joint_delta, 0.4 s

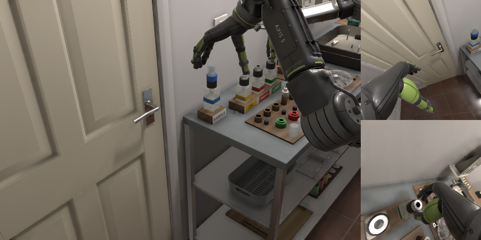R joints 110 48 -116 87 -115 85 -79, 572 -387 162, 1 -2 -100, 48 -88 3, 36, tips 15 21 125, 24 72 126, 6 73 125, -10 41 63, -21 39 57. L joints 131 60 -86 91 92 -97 31, 462 338 442, 0 0 -100, -100 0 0, 96, tips 15 12 123, 21 -106 124, 4 -106 125, -13 -107 122, -28 -104 102. Torso joints 458. Base. Camera 104 1101 831, 45 -71 -54, -85 -52 -4

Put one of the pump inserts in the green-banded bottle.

R535565501609495542526490t500509499i499495500m500496500r500499501l501500502 L501500500501500500501500 B500500500
